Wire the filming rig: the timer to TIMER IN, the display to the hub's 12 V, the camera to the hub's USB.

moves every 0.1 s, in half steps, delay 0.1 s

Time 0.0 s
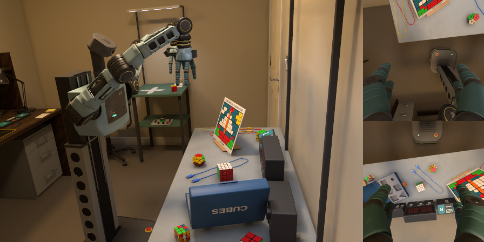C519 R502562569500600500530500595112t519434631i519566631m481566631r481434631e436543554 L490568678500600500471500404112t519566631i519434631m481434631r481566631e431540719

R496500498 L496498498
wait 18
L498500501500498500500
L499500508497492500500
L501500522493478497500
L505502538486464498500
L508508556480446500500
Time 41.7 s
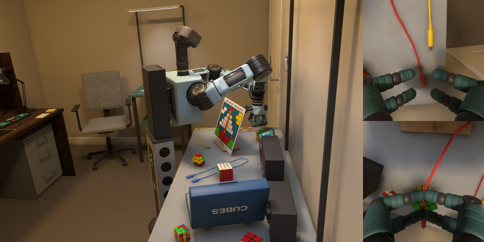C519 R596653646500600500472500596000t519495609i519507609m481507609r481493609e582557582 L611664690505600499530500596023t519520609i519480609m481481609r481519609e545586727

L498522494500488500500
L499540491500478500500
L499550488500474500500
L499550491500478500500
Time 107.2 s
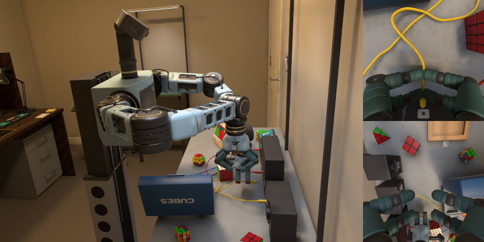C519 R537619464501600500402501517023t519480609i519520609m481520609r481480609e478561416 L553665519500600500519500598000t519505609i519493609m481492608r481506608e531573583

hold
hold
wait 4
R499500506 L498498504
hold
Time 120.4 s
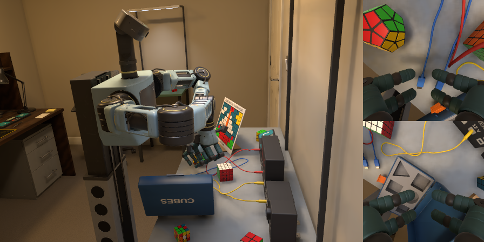C519 R517627499500600499549499413023t519480609i519520609m481520609r481480609e493563427 L506664562497600498567500425023t519520609i519480609m481481609r481520609e518574631

L498540501500508500500e494536499
L500550503500508500500
L498550501500508500500
L497542502
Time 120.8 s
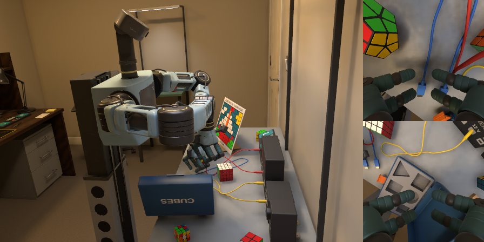C519 R517627499500600499549499413023t519480609i519520609m481520609r481480609e493563427 L506672563497600498563500422023t519520609i519480609m481481609r481520609e518580630

L497528500
L497518500
L497510500
L498504501
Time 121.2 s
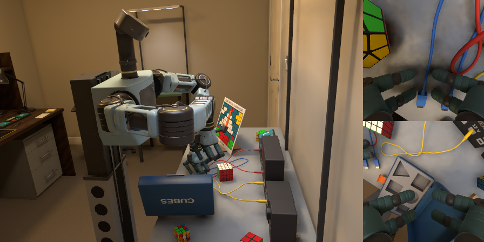C519 R517627499500600499549499413023t519480609i519520609m481520609r481480609e493563427 L506676563497600498562500422023t519519609i519481609m481481609r481520609e518582629

hold
Lt500496501i500504501m500505500r500495500
hold
Lt500496501i500504501m500505500r500495500
Lt500496500i500504500m500505500r500495500
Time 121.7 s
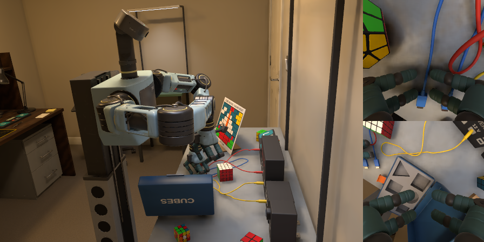C519 R517627499500600499549499413023t519480609i519520609m481520609r481480609e493563427 L506676563497600498562500422016t519516609i519484609m481484609r481516609e518582628

Lt500496500i500505500m500505500r500495500
Lt500496500m500505500r500495500
Lt500496501i500504501m500505500r500495500
Lt500496501i500504501m500505500r500495500
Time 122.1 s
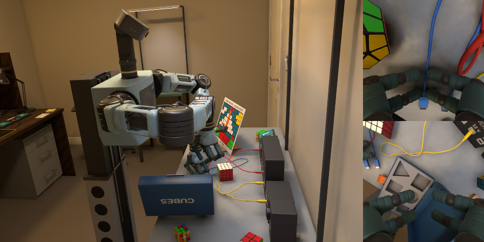C519 R517627499500600499549499413023t519480609i519520609m481520609r481480609e493563427 L506677563497600498562500422007t519511608i519488608m481490609r481511609e518582628

Lt500496501i500504501m500505500r500495500
Lt500496501i500504501m500499500r500501500
Lt500496501i500504501m500499500r500501500
Lt500495500i500505500
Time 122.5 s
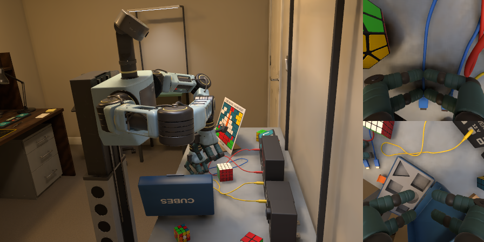C519 R517627499500600499549499413023t519480609i519520609m481520609r481480609e493563427 L506676563497600498562500422000t519506609i519493609m481491610r481510610e518582629

Lt500495500i500505500
Lt500495500
Lt500498498i500504498m500504498r500496498
Lt500495495i500509493m500509494r500491494
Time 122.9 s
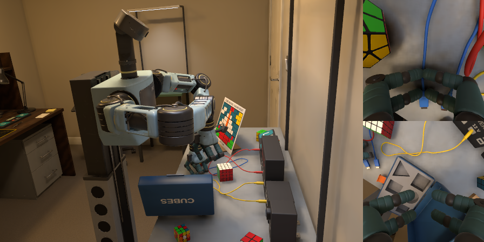C519 R516627499500600499549499413023t519480609i519520609m481520609r481480609e493563427 L506676563498600498562500422000t519505611i519492610m481491610r481510610e518582629

Lt500492492i500513489m500513490r500487490
Lt500493494i500510492m500508494r500492494
Li500511493m500508494r500491494
L498496501t500493495i500511492m500509493r500491493
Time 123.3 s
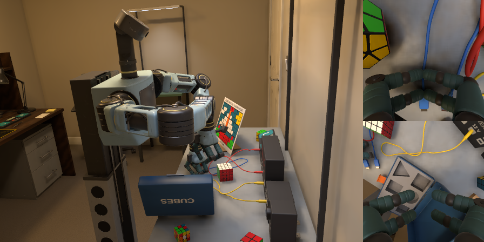C519 R517627499500600499549499413023t519480609i519520609m481520609r481480609e493563427 L506676563497600498562500422000t519505609i519493609m481494608r481507608e518582628

L498490501t500492494i500512491
L497480500m500510492r500490492
R497500502 L497474500t500493495i500510493m500508494r500492494
R495506514 L497472500t500495497i500507496m500505497r500495497
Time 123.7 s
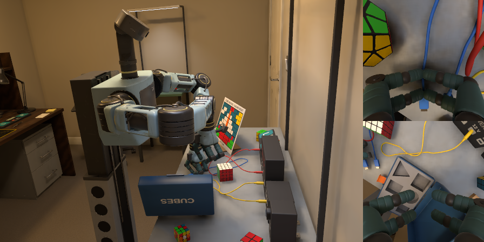C519 R517627499500600499549499413023t519480609i519520609m481520609r481480609e493563427 L506674563497600498562500422000t519505609i519493609m481494608r481507608e517581629

R495514531 L500470500
R495528561 L498458501i500507495
R494540588501500502500 L501444504
R492550609500500503500 L509432513499498498500e484460526
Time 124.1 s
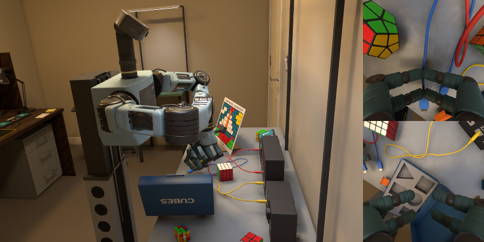C519 R516631508500600499549500413023t519480609i519520609m481520609r481480609e499565435 L506667563497600498562500422000t519505610i519493610m481494609r481507609e516578632

R489556619 L520430528500496497500t500495496i500509494m500506496r500494496
R489558624 L533432545503492498500t500494495i500510492m500507494r500493494
R487558625500500500500 L545436562503490498500t500493494i500511491m500508493r500491493
R487558625 L553442573503488498500i500512490m500510492r500490492
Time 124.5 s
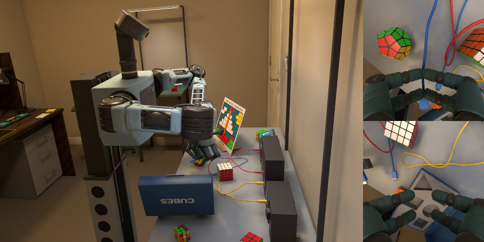C519 R515640526498600498549499413023t519480609i519520609m481520609r481480609e507570450 L510657568499600498565500424000t519505610i519493610m481494609r481507609e512572638

R487560623501500502500 L555446583503486498500t500492493i500513489m500511491r500489491
R488562607 L555452593503484498500t500491493
R490566586 L554456599502484499500
R494572554502500499500 L551460599502484499500
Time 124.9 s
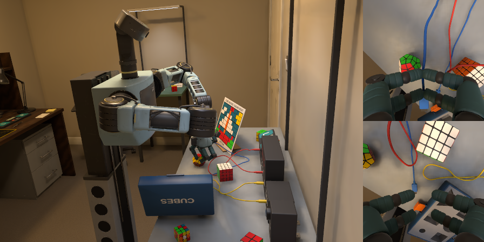C519 R513651546496600497549499413023t519480609i519520609m481520609r481480609e511577471 L520647583500600499571499430000t519505609i519493610m481494608r481507609e497568650

R497572530 L547464592502486499500
R497562510 L536472573503488500500
R498544501 L526480553503492500500
R499524498 L514490529
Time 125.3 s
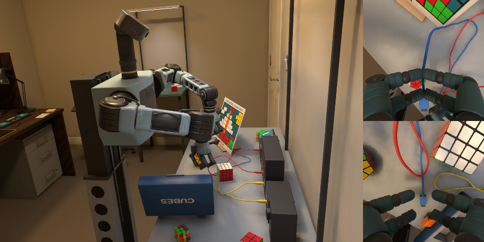C519 R513662552497600498549500413023t519480609i519519609m481520609r481480609e509584480 L528642598500600499576500435000t519505609i519493610m481494608r481507609e482569656

L505494511502498499500t500492494i500512491m500509493r500490493
L500498503t500495496i500508494m500506495r500494495
Li500507495m500505496r500495496
hold
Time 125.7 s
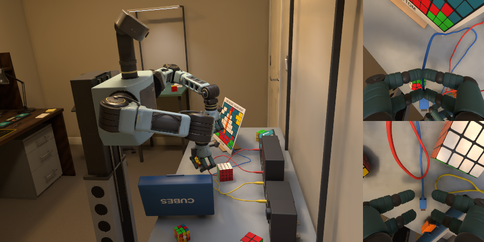C519 R513664552497600498549500413023t519480609i519519609m481520609r481480609e509586480 L529641601500600500577500437000t519505609i519493610m481494608r481507609e480570657

R499500498
R499506498 Lt500495497
R497516500
R496530501
R496546501
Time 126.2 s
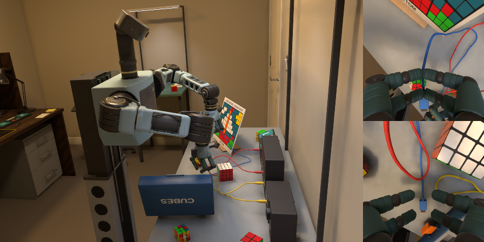C519 R513667552497600498549500413023t519480609i519519609m481520609r481480609e508587481 L529641601500600500577500437000t519505610i519493610m481494609r481507609e480570657

R496550501
R498546501
R499534498
R497524500
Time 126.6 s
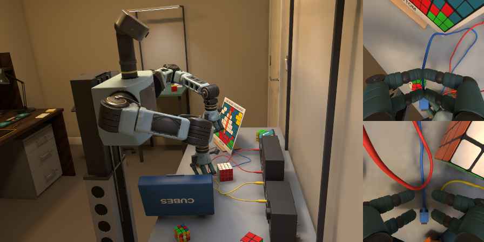C519 R513675552497600498549500413023t519480609i519519609m481520609r481480609e507591483 L529641601500600500577500437000t519505610i519493610m481494609r481507609e480570657

R497514500t500505500i500495500m500495500r500505500
hold
Rm500495500r500505500
Rt500504501i500496501m500495500r500505500
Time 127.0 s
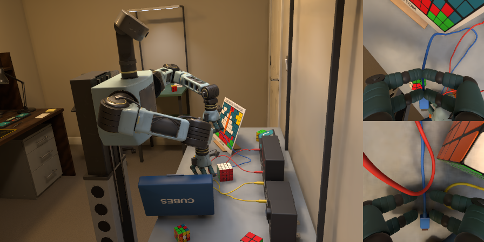C519 R512676553497600498549500413014t519485608i519515608m481515609r481485609e507592483 L529641601500600500577500437000t519505610i519493610m481494609r481507609e480570657

R499504496t500504501i500496501m500495500r500505500
Rt500504501i500496501m500495500r500505500
Rt500504501i500496501m500495500r500505500
Rt500504501i500496501m500495500r500505500
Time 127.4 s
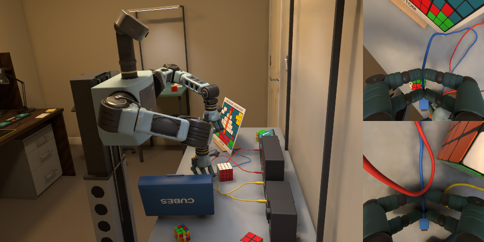C519 R513677552497600498549500413005t519490608i519511608m481510609r481490609e507592483 L529641601500600500577500437000t519505610i519493610m481494609r481507609e480570657

Rt500504501i500496501m500495500r500505500
Rt500504501i500496501m500501500r500499500
Rt500504501i500496501m500501500r500499500
Rt500505500i500495500
Rt500505500i500495500
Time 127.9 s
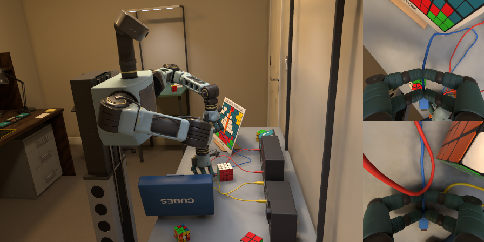C519 R513676552498600499550500413000t519495610i519508610m481510610r481491610e507592483 L529641601500600500577500437000t519505610i519493610m481494609r481507609e480570657

Rt500502499i500497498m500497498r500503498
Rt500503497i500494496m500494496r500506496
Rt500504496i500493495m500493496r500507496
R498502497t500503498i500495497m500496498r500504498
R499494498
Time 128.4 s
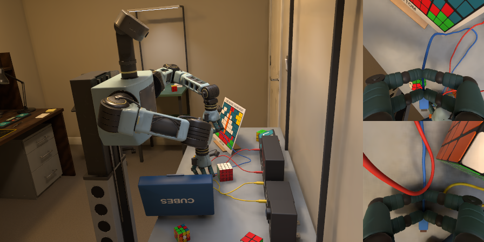C519 R513676552498600498549500413000t519495609i519507609m481507608r481493608e507592483 L529641601500600500577500437000t519505610i519493610m481494609r481507609e480570657

R499486498
R499476498
R496470498i500494496r500504497
R495470496t500504497m500496497
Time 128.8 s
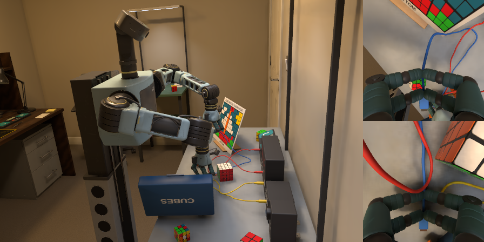C519 R513674552497600498550500413000t519495609i519508609m481507608r481493608e507591483 L529641601500600500577500437000t519505610i519493610m481494609r481507609e480570657

R492460496i500493496m500495497r500505497 L498494494500496500500
R491444491500502500500 L502486489500490500500
R488424484500510500500 L503478480500482500500
R486410473502522499500t500505497i500493495m500495496r500505496 L504472475500476500500
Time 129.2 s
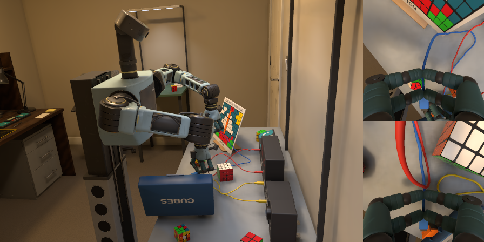C519 R512666552497600498549500413000t519495609i519507609m481507608r481493609e508587481 L530640600500600500579500439000t519505610i519493610m481494609r481507609e480569657

R485398459500538497500t500506496i500492494m500494495r500507495 L504468472500472500500
R483390446500552497500t500506495i500490493m500492494r500508494 L505464469500468500500
R484388437500564497500t500507494i500489492r500509493 L507460468500466500500
R485390435499572498500m500491493 L507458465500464500500
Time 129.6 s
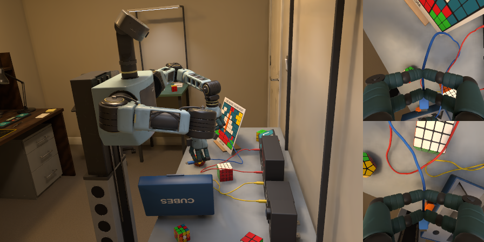C519 R509646543499600500523500403000t519495609i519507609m481507608r481493608e511577468 L531634595500600500590500456000t519505610i519493610m481494609r481507609e485568655

R485400435499578498500i500489491m500490492r500510492 L507456463500462500500t500495496i500509494m500506496r500494496
R487412438499582498500t500508494i500488491 L509454461500462500500t500494495i500510492m500507494r500493494e539474479
R488424439498586501500i500488490m500489491r500511491 L506450461500456500500t500493494i500511491m500508493r500491493
R491432443498590501500t500508493i500487490 L503446463500446500500i500512490m500510492r500490492
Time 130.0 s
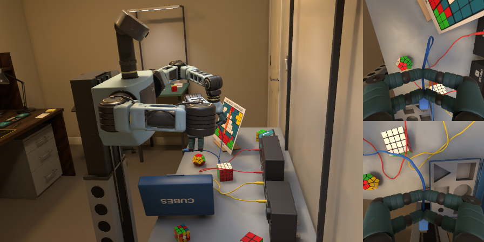C519 R508632534501600501482501402000t519495609i519507609m481507608r481493608e510571459 L533627589500600500597500475000t519505610i519493610m481494608r481507609e490565653

R491438443498592501500 L499442464500438500500t500492493i500513489m500511491r500489491
R492438444498592501500 L496438464500432500500t500491493i500514489
R492440444498592501500 L493438463500430500500
R492438444498592501500e475466449 L493438463500430500500
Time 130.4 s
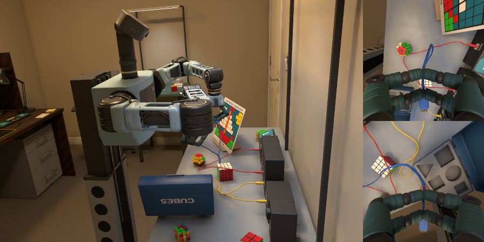C519 R506620523501600500429501429000t519495609i519507609m481507608r481493608e506565447 L533616582500600500599500517000t519505609i519493610m481494608r481507609e496560650

R492440444498592501500e472462451 L494438465500430500500
R493442446500592500500 L495440466501432502500
R497444448500592500500 L498444470501434502500
R502448452501592502500 L501450477500438500500e516470481
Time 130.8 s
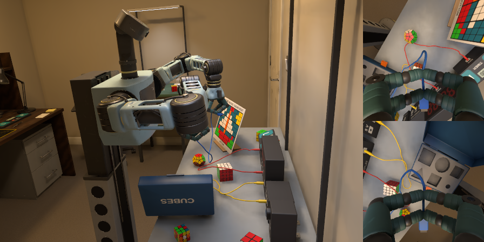C519 R506611515501600500405501469000t519495609i519507609m481507608r481493608e502560440 L532606577500600500586500551000t519505609i519493610m481494608r481507609e500556647

R506452456500592503500 L501458484500442500500e509472486
R509454461500590503500 L503462488500444500500
R510454463498590501500 L502464489500448500500
R510456463500590500500 L502466489500452500500
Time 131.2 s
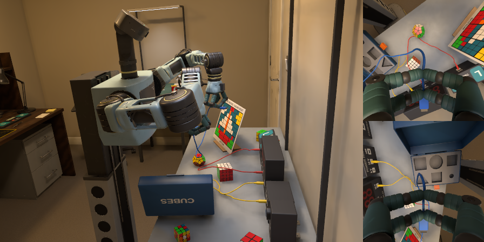C519 R507601507500600500405500530000t519495609i519507609m481506608r481493608e495554432 L533598574500600500561500580000t519505609i519493610m481494608r481507609e502550644

R510458463500588500500 L500468490500454500500
R511458465500586500500 L500470490500458500500
R509464469498574501500 L501472492500462500500
R506472478498556501500 L501476492500466500500
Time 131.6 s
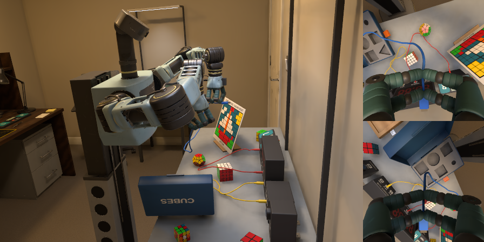C519 R509595502500600500428500569000t519495609i519507609m481506608r481493608e492551428 L534594573500600500540500591000t519505609i519493610m481494608r481507609e503548642

R502482486500536500500 L501482494500474500500t500493494i500512491m500509493r500490492
Lt500495496i500508494m500506496r500494495
Rt500506495i500491493m500492494r500508494 Lt500496497i500507495m500505497r500495496
Rt500504498i500494496m500495497r500505497 L497498500
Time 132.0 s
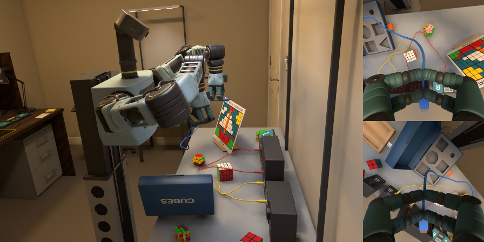C519 R510592499500600500444500583000t519495609i519507609m481507608r481493608e489549427 L534591572500600500527500596000t519505610i519493610m481494609r481507609e504547641

hold
Rt500504497
Ri500493495
hold
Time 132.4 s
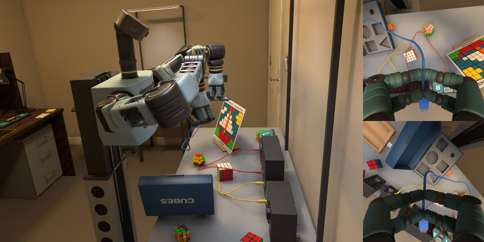C519 R510592499500600500444500583000t519495609i519507610m481507609r481493609e489549427 L534591572500600500527500596000t519505610i519493610m481494609r481507609e504547641

Rr500505496
hold
hold
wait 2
B500498499
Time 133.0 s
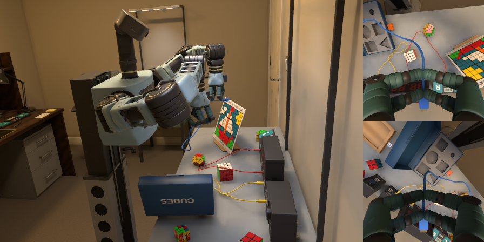C519 R510592499500600500443500582000t519495609i519507610m481507609r481493609e489549427 L534591572500600500527500596000t519505610i519493610m481494609r481507609e504547641

B501489493
B501474483
B501460474
B502452469
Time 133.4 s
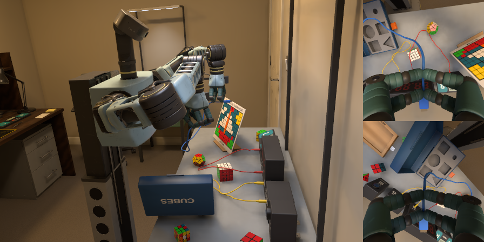C519 R507592488500600500447500585000t519495609i519507610m481507609r481493609e482550414 L535591559500600499531501595000t519505610i519493610m481494609r481507609e508546628

B502451469
B502459474
B501472483
B500489493
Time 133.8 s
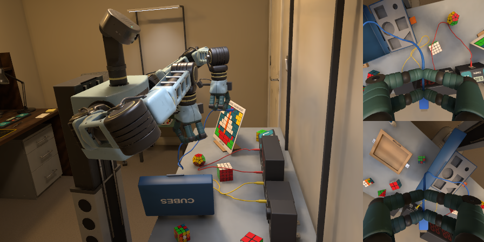C519 R501593462500600501454499589000t519495609i519507610m481507609r481493609e473549396 L533591531500600501539499592000t519505610i519493610m481494609r481507609e511546608

hold
hold
hold
hold
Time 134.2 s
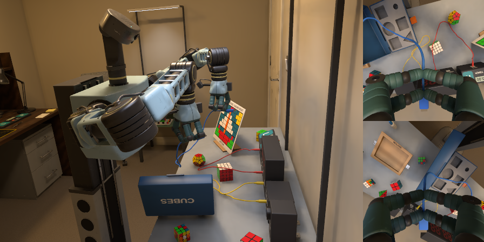C519 R501592464500600500454500589000t519495609i519507610m481507609r481493609e471549393 L533591533500600500539500592000t519505610i519493610m481494609r481507609e512547605

hold
hold
hold
hold
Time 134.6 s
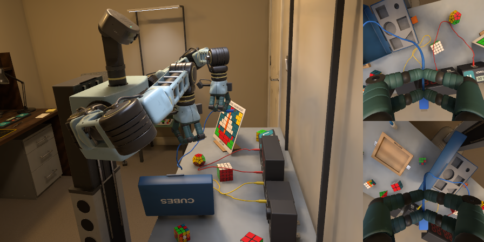C519 R500592462500600500454500589000t519495609i519507610m481507609r481493609e471549393 L533591531500600500539500592000t519505610i519493610m481494609r481507609e512547604

hold
hold
R511502495500506500500 L506498498500498500500
R529506492500516500500 L514496499500494500500
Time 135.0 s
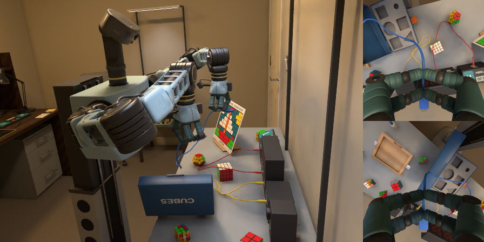C519 R501592463500600500455500589000t519495609i519507610m481507609r481493609e471549393 L533591532500600500539500592000t519505610i519493610m481494609r481507609e512547604

R559512487500530503500 L531496502500490500500
R586518482498542504500 L547494503500486500500
R610522478498554504500t500505497m500495496r500506496 L558492505500482500500
R619526473498558504500t500506496i500491494m500493495r500507495 L564492506499480498500
